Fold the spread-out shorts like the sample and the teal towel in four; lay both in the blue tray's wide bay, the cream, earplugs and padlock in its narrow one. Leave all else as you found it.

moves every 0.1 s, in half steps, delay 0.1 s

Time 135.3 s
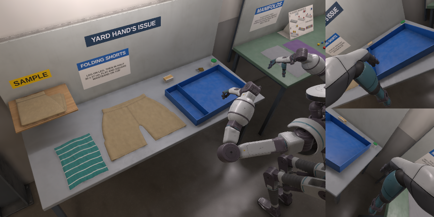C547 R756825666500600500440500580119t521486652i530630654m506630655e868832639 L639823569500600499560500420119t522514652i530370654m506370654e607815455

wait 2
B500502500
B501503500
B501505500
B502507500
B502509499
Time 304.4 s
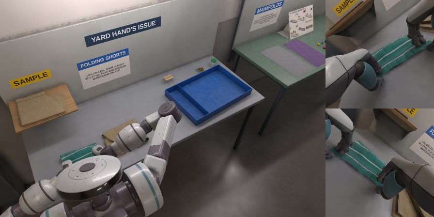C547 R401871480494599509438489578016t522545651i530580655m506582655e518777500 L360871452494599510550511414016t522456651i530420655m506418654e292834345

R498510504t499493503i500499500 L497510503501500501500t499506502i500503500m500503500
R497508506t499498501i500496499m500499499 Lt500502501i500502500m500501500
R498510504503500500500t500509497i500490497m500495498 L496510504501500501500t501492498i500508498m500504499
R500510506t501514496i500487496m500494498 L496508504t501486496i500511497m500506498
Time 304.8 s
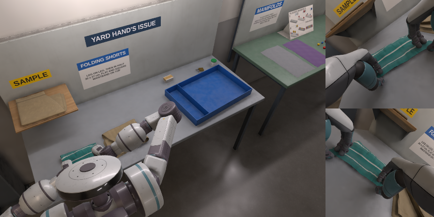C547 R401871480493599510438488578015t522544652i530578654m506580654e519777500 L360871452493599510550512414015t522457652i530422654m506421654e292834345

R498508507t502521492i500485494m500492497 L494508505503500503500t502478492i500515495m500508497
R497502508501500501500t502516494i499489496m500494498 L497504506t502482492i500512495m501507497
R497500503503500503500t502517493i499488496m501493498 Lt502485494i499511496m501506498
R499502501t503516493 L499500501501498501500t502484493i499513495m500505499
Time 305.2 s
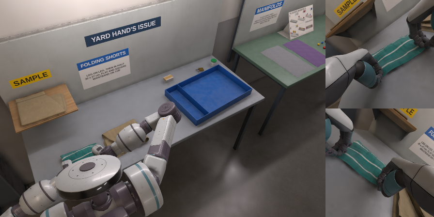C547 R401872482493599511438487577000t522556648i530569651m506571651e518778500 L359872453492599511550514414000t523443648i530431652m506429651e293835345

R497504503t503517492i500485494m500496499 L497502503t502484493
R497506506t504517492i500484494m500496499 L496504504501500501500t503485494m500503500
R497506506501500501500 Lt500511505i500496502m500495503
Rt504518492i499484494 L497502503501500501500t500509505i500498502m500498503
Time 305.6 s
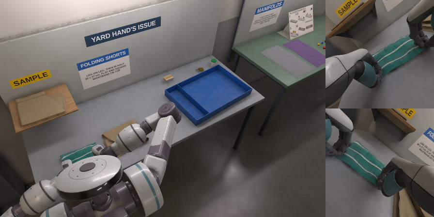C547 R400872482492599512438485577000t521557648i530568652m506568651e518779500 L358872454491599512550515415000t522443648i530430652m506432651e293835345

Rt504519492m500497500 L500504503t499507504m500499503
R500508503i499483493m500497499 Lt499504503i500502501m500502501
Rt504519491 Lt500503502i500504500m500504500
Rt505520491i500482493m500497499 L499510501t500502502i500505500m500505500
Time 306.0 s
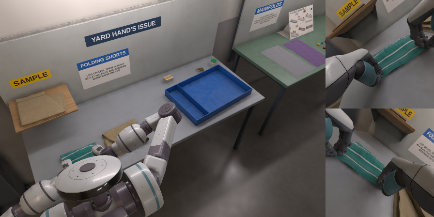C547 R400872483491599513438484577000t520558649i529569653m506566651e519779500 L358871454491599513550516415000t521445651i530428655m506431654e293835345

Lt500502502i500506500
Rm500497499 Lt500501501i500507499m500505500
Ri500481492 Lt500500501i500508499m500505500
Rm500496498 Lm500501499
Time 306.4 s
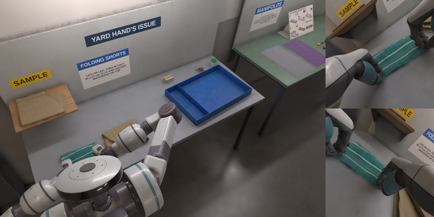C547 R400872483491599513438484577000t521558649i529568653m506566651e519779500 L358871454491599513550516415000t521445652i530431656m506435655e293835345

Rt504521490 Lt502488496i499514495m500505497
Lt503476489i499522490m501509494
R500508500 Lt505469485i498526488m501512494
hold
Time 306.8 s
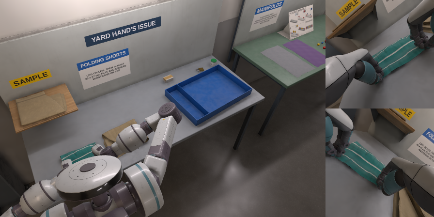C547 R400872483491599513439484577000t521558649i530568653m506566651e519779500 L358871454491599513550516415000t521443652i533434655m506437654e293835345

hold
hold
R500502500m501496499 L500506497
R503496497497500497500t503514494i499485494m501498500 L500500494496500498500t504478490i496519492m501507496
R502490496496500496500t502499501i500495499m500503502 L500494494494500497500t502495497i497508496m500500499
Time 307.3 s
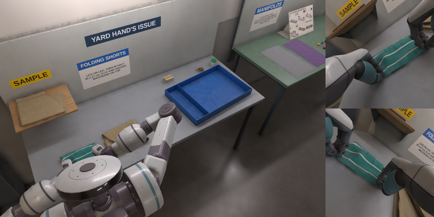C547 R400871483491599513438484577000t521558649i530568653m506565651e519779500 L358871454491599513550516415000t521442652i533435655m506438654e293835345

R502486496496500496500t501488504i500502501m500506503 L502490496494500497500t501505501i497502499m500498501
R502484496497500497500t500484504i500507501m500509503 L502486496t500509501i499497499m500494500
R503486497497500497500t500490502i500503500m500504501 L503486497497502497500t501505501i499500499m500497500
R501486499496500496500t500493501i500504500m500504500 L501488499496502496500t501506500i499497499m500495500
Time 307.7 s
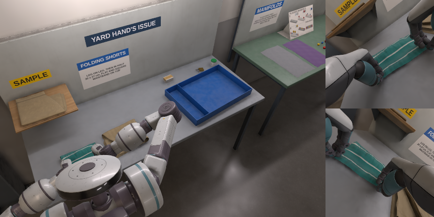C547 R401869482493599511438488578006t521546653i530572654m506572655e519777500 L359869453493599510550513415000t520449653i531433655m506434654e292834345

R500488500t500498500i500501500m500501500 L500490500494500497500t501503500i499498500m500498500
R500488500496502498500t500495500i500504500m500504500 L500490500t500506500i500495500m500495500
R500490500496502498500t500498500i500501500m500501500 L500490500497500497500t500503500i500498500m500498500
R499490501t500496500i500504500m500504500 L500490500497500497500t500505500i500495500m500495500
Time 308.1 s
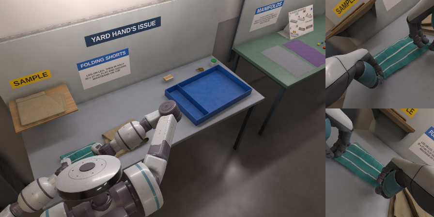C547 R401866481495600508438491578014t521541653i530575654m506575654e519775500 L359867452494600508550510414004t521454653i530430654m506430654e292833347

R499490501497500497500t500499500i500502500m500502500 L497490500t500502500i500498500m500498500
R499492501t500495500i500505500m500505500 L499492501497500500500t500505500i500495500m500495500
R500490503497500497500t500498500i500501500m500501500 L497492503496500498500t500502500i500498500m500498500
R500492503t501495500i500504500m500504500 L499492501t500505500i500495500m500495500
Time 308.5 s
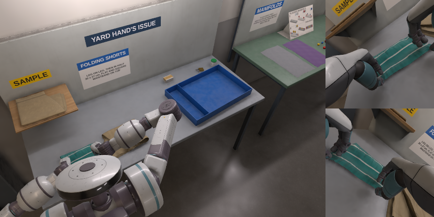C547 R401864481497600506438493579021t521538653i530579654m506579654e519773500 L359865452496600506550507414012t521458653i530426654m506426654e292832347

R498490504499500499500t501498500i500501500m500501500 L499490501497500497500t500502500i500498500m500498500
R497492503496500498500t500495500i500505500m500505500 L497490503t500505500i500495500m500495500
R496490504t500499500i500502500m500502500 L496490504499500499500t500502500i500498500m500498500
R496492504t500496500i500505500m500505500 L496492504497500500500t500505500i500495500m500495500
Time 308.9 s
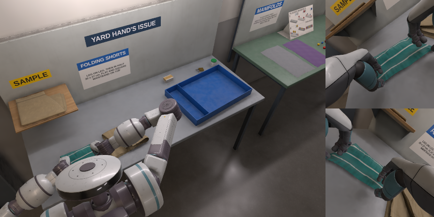C547 R400863482498600504438496579029t521533653i530582654m506582654e519771500 L358863453497600504550505414020t521462653i530421654m506421654e291831348

R497492503499500499500t500499500i500501500m500501500 L498494504496500498500t500502500i500498500m500498500e495488510
R496494504497500497500t500495500i500504500m500504500 L498494504t501505500i500495500m500495500
R495494507t500498500i500501500m500501500 L497492506497500497500t501502500i500498500m500498500
R495494507496500498500t500495500i500505500m500504500e497486500 L494492505t500505500i500495500m500495500
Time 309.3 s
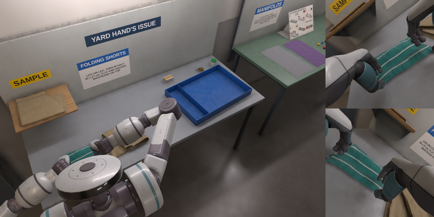C547 R400861483499600503438497579035t521530653i530586654m506586654e519770500 L358862454498600502550503414029t521466653i530417654m506417654e291829350

R495494507t500499500i500501500m500501500 L495494507497500497500t500502500i500498500m500498500
R495494507497500497500t500496500i500504500m500504500 L495494507t500505500i500495500m500495500
R495496507t500493500i500506500m500507500 L495496507496500498500t500507500i500493500m500493500
R495496507499500499500t500490500i500510500m500510500 L494496505t500510500i500490500m500490500
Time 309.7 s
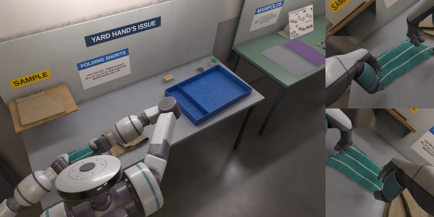C547 R399860484501600501438500579042t521527653i530589654m506589654e518767500 L357860455500600501550501414037t521470653i530413654m506413654e290828351

Rt500490500i500510500m500510500 Lt500512500i500489500m500489500
R500500500 Lt500510500i500492500m500492500
L501500499
hold
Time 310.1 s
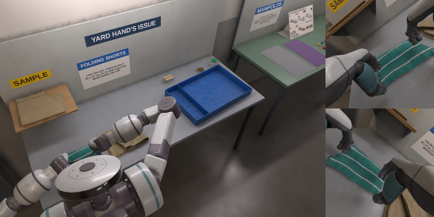C547 R398860485501600500438500579063t521517653i530600654m506600654e517767500 L356860455500600499550500414062t521483653i530401654m506401654e290828351

hold
R501504499501500501500t501504500i500497500m500496500 L501504499504500502500t500496500i500504500m500503500
R501508499504500504500t501506500m500499500 L501508499506500503500t500494500i500502500m500501500
R503514497508498506500t501516498i499491499m500496499 L503514497507500505500t501484499i500509500m500504500
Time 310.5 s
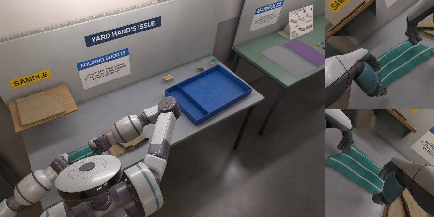C547 R399860485500600501438499579061t521518653i530599654m506599654e518767500 L356861455499600501550501414061t521483653i530402654m506401654e290828351

R503516494508498506500t500502500i500498500m500498500 L506516497508500506500t500498500i500502500m500502500
R503518494510500507500t499500500i500499500m500499500 L506518497511500506500m500501500
R503516497510500507500t500503500i500497500m500497500 L504516496512500508500t500497500i500503500m500502500
R504518496510500507500t500499500i500499500m500499500 L503518494512500508500t500501500i500501500m500501500
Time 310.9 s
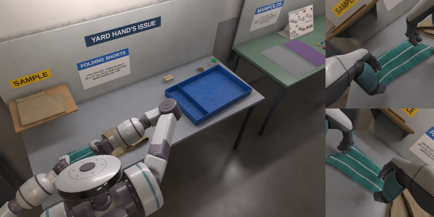C547 R399863484496600507438492578052t521524653i530595654m506597654e519771500 L357863455495600507550509414053t521478653i530405654m506403654e291830349

R503518494510500507500t500500501i500497500m500496500 L506518495510500507500t500499500i500502500m500504500
R503518494510500507500t500502500m500499500 L503516497510500507500t500498500i500502500m500501500
R503516497510500507500t501509499i500495500m500497500 L504516499508500506500t501491499i500506499m500503500
R503514497508500506500t500499500i500499500e510536496 L503516497508500506500t500500501i500501500
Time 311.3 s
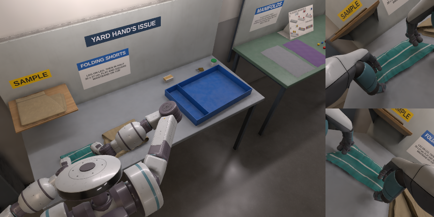C547 R399866484491599514439483577046t521526653i530592654m506594654e520776500 L358867454490598514550517415047t521475653i530409654m506406654e292833346

R502512496507500505500t500497500m500498500e519552494 L506510497507500505500t500498500i500502500
L503506497506500503500t499505501i500498501m500501501
hold
Li500498500m500501500
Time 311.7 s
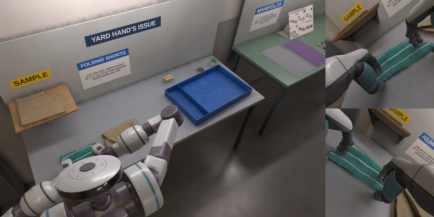C547 R400868483488598517439479577046t521525653i530591654m506592654e522784499 L358868454487597519549522416044t521473653i530410655m506408655e293835344

R500500500 Lt500501500
hold
hold
R500502500
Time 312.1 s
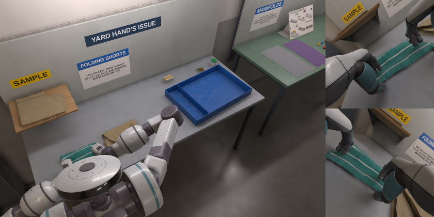C547 R400868483488598517439479576046t521525653i530591654m506592654e522784499 L358868454488597519549522416046t521475653i530409654m506409654e293835344

L500502500
L500504500
R499502501
L499502501
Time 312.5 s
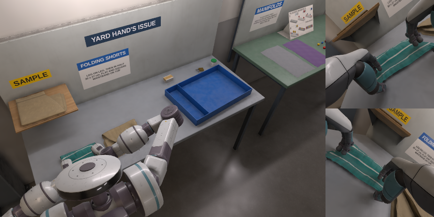C547 R400868483488598517439479576046t521525653i530591654m506592654e522784499 L358869454488597519549522416046t521475653i530409654m506409654e293836344

R499504501 L498502504
R497504506 L495504507
R494504508 L494504508
R494502511 L493502510
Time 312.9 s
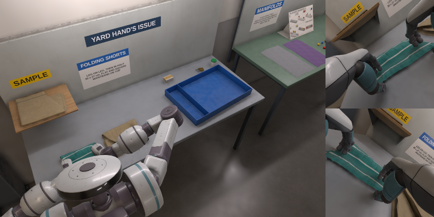C547 R399869484488598517439479576046t522525653i530591654m506592654e522784499 L358869455488598518549522416046t521475653i530409654m506409654e293836344

R493502510501500501500 L491502511
R494502511 L492500512
R494502508 L493500510
R495502510t500500501 L493502510
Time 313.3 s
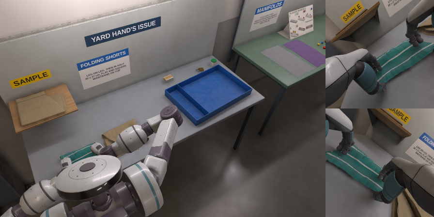C547 R398869486488598518439479576046t522525653i530591654m506592654e521784499 L356869457488598518549522416046t521475653i530409654m506409654e293835345

R494500508 L493502510
R493500510 L494502511
R493502510 L494502511
R494502511 L493500510
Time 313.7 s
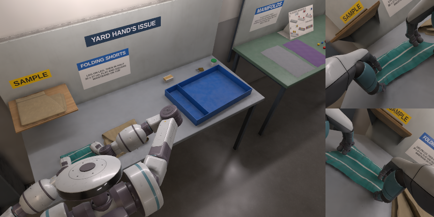C547 R397869487488598518439479576046t522525654i530591654m506592654e521784499 L355869459488598518549522416046t521475653i530409654m506409654e293835345

R494500511 L493500510
R494500511t499500500 L493500510
R493500510 L494500511
R494500508 L494500511
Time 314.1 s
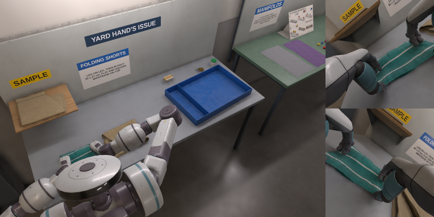C547 R395869489488598518439479576046t521525654i530591654m506592654e520784500 L354869461488598518549522416046t521475653i530409654m506409654e293835346

R494500508t500500499 L494500511
R495500510 L493500510
R494500508 L494500508
hold
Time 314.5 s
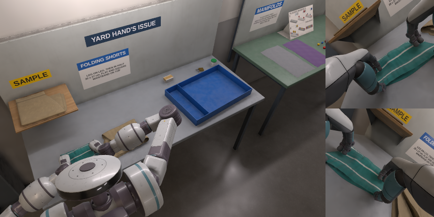C547 R394869491488598518439478576046t521525653i530591654m506592654e520784500 L352869463488598518549522416046t521475653i530409654m506409654e293835346

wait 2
L500502500
R500506500496500496500 L500506500494500497500
R500510503492500494500 L499510501492500494500
R498512504490500493500 L497512503490500493500
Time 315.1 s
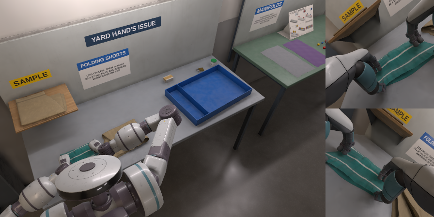C547 R394869491488598517439479577046t521525653i530591654m506592654e519783500 L352869463488598518549521416045t521475653i530409654m506409654e293835347

R500512503489500494500t500499501 L497510503490500493500
R500512503490500493500 L497510506489500494500
R500510503490500493500t501497501 L497510506489500494500t500503500
R500510503490500493500 L498510504489500494500
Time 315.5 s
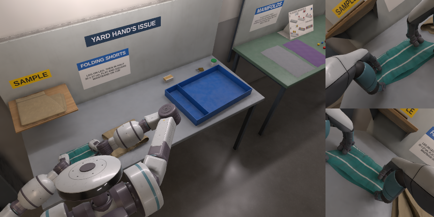C547 R394870491493599510438488578044t521527653i530591654m506592654e518781500 L352870463493599511550513414044t521473653i530409654m506409654e293834348

R500510503490500493500t501495501 L499510501490500493500t500504501
R501508501493500495500
Rt500495501
Rt500495501 L500506500t500505501
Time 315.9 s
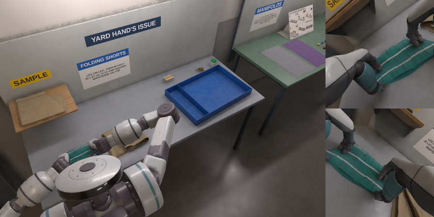C547 R394870491498600503438496578044t521527653i530591654m506592654e516779501 L352871463498600504550505414043t521473653i530409654m506409654e293833350

Rt500495501 Lt500506501
hold
hold
Lt500506500
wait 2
Rt501497500 Lt500505501
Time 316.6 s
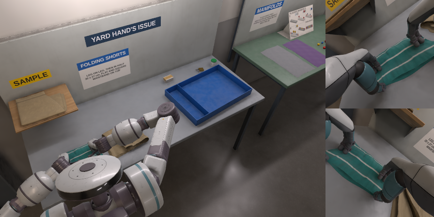C547 R394870491498600503438496578047t521524654i530591654m506592654e517779501 L352871463498600504550505414046t521475653i530409654m506409654e293833350

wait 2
R500510500500500500500 L500508500497500500500
R500510500497500497500t500498500 L500510500496500498500
R501510501494502497500 L500510500494500497500
R501510501494502497500 L500508500493500495500
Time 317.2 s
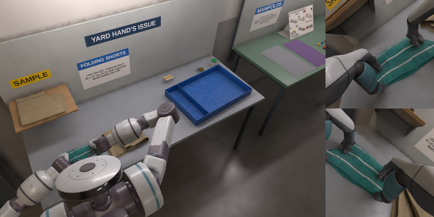C547 R394871491499600501438498578047t521524653i530591654m506592654e516779501 L352871463499600502550502414046t521476653i530409654m506409654e293833351

Rt501498500 L500508500494500497500
R503508500499500499500t501500500 Lt501502500
Rt501505499i500498500m500499500 Lt500498500
Rt501510499i500495500m500498500 Lt500494499i500501500
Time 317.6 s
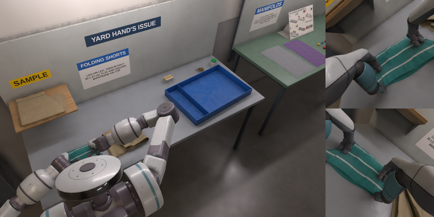C547 R394871491500600499438501578047t522524653i530591654m506591654e516778501 L352871463500600500550500414050t521479654i530409654m506409654e293833352

Rt501512498i500493499m500497499 Lt500489498i500504499m500501500
Rt500509499m500497500 L500508500t501486498i500507499m500503500
Rt500503500i500497500 Lt501491499
Rt499499501i500500501 Lt500497499i500503500
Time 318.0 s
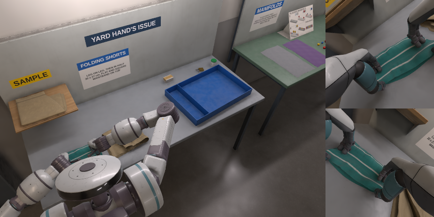C547 R394871491500600500438500578031t522535652i530585653m506588653e516779501 L352871463500600500550500414035t522468652i530413653m506411653e293833352

Rt499497501m500499501 Lt500501500m500501500
Lt499502501i500500501m500501501
Lt500503501m500500501
Rm500499500 Lm500500501
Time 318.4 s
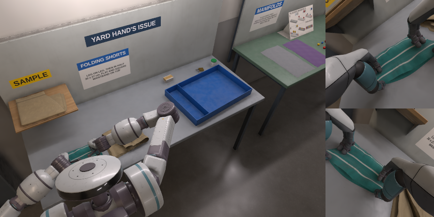C547 R394871491500600500438500578033t522533653i530585654m506587654e516779501 L352871463500600500550500414034t522468653i530414654m506413653e293833352

Rt500499500 Lt500501500m500501500
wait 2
Rt500504500i500498500m500498500 L500510500t500501500i500499500m500500501
R500510500500500500500t500507499i500496499m500497500 L500510500500498500500
Rt501512497i500493498m500496499
R501508501501500499500t501514496i500490498m500494499 L499508499500500500500t500497500i500501500
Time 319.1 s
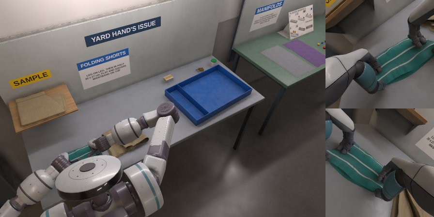C547 R394871491500600500438500578027t522536652i530583654m506584654e516779501 L352871464500600501551501414035t522470653i530415654m506414654e293833352

R500508503t501513496i500491498 Lt501487498i500508499m500503500
Rt501512497i500491498m500495499 L499508501500500500500t502476494i500515496m500507498
R500508503500500500500t501512497i500491498m500495499 L499508501t503469490i499520494m500510497
R500508503t501510497i500491498m500495499 L499508501t502476491i499516495m500509497
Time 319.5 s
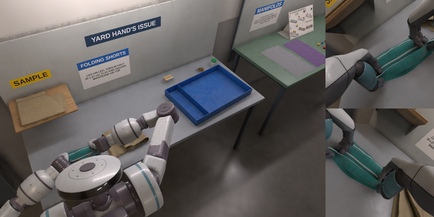C547 R394871491500600501438499578004t523551648i530573651m506578652e515779501 L352872464499600501551501414011t523454650i530425652m506419652e293833351

R500506503m500496500 L499506501t501486495m500507499
R500508503t500507498m500497500 Lt501487495i500511497m500505500
Rt500506499i499494499 L497506503i500512497m500505500
R498508504t500508498i499493498m500497500 L497508503t502485495i500513496m500506499
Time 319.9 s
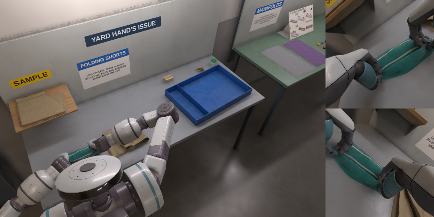C547 R394871492500600501438499578000t523552649i530571652m506574652e516779501 L352872464499600501551501414001t523448648i529428652m506425652e293834351

R498510504500502500500m500497500 L497510503t501486495i500513496
Rt501511496i500490497m500496499 L497510503t501484494i500514495m500506498
R501510504t501513496i500489497m500495499 L497508503i500514495
R500508506501500499500t502517493i500486495m500494498 Lt502482493i500516495m500506498
Rt502521492i500484494m500493498 L497510503t502480492i500517494m501506498
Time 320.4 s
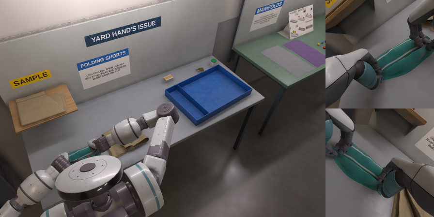C547 R394871492499600501438498579000t523551650i530571653m506572652e515779501 L352872464499600501551501414000t523448649i530428653m506427652e293834351

R498510504t502522490i499483493m500493497 L497508503i499518494m501507498
L497508503t502478491i499518493
R498510504500500500500t502523490i499482493m501492497 L497508506501500501500m500507498
Lt502477490i500519492m500507497
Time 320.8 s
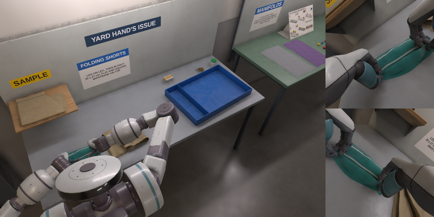C547 R393871492499600502438498579000t523552650i529571653m505571653e515779501 L351871464499600501551501414000t523448650i529428653m506429653e293834351

Ri501481493 L497510503m500508497
Li499520492
R500510503t502524489i500481492 L499508501
Ri498481492m500492496
Lt502476490
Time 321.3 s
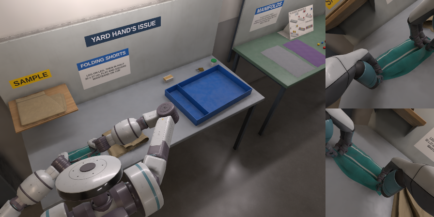C547 R393871493499600502438497579000t524552650i531570654m506570653e515779501 L351871465499600502551503414000t523448650i529428654m506430653e293834351

hold
R500508503
Rm501492497 Li500521492m500508497
Lt503476489
hold
R501504501i500480492 L497504500t503475489i501522491m501508496
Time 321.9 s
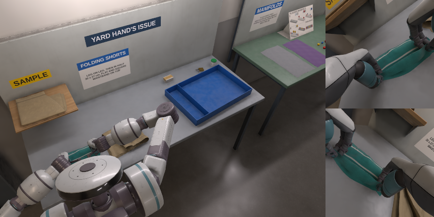C547 R393871493499600502438498578000t523552650i529571654m506569653e515779501 L351871465499600502551503414000t522448651i528428654m505430653e293834351

R501494501 L499494501
R499482501t502525489 L499484501
R499472501m500492496 L500472503
R499464499t502526489 L501464501
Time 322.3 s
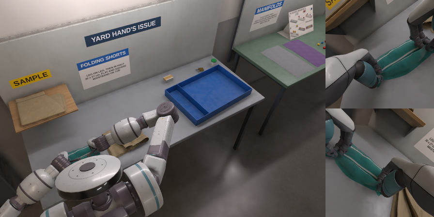C547 R393869493499600502438498579000t524551651i530570654m506568653e515779501 L351869465499600502551502414000t523448651i529428654m506431653e293833352

R499460499 L503458500t503475489
R500458497i499479491 L504458499
R502456496t502526488 L503456497e494478517
R503456494m501492497 L504456496i500523491m500508497
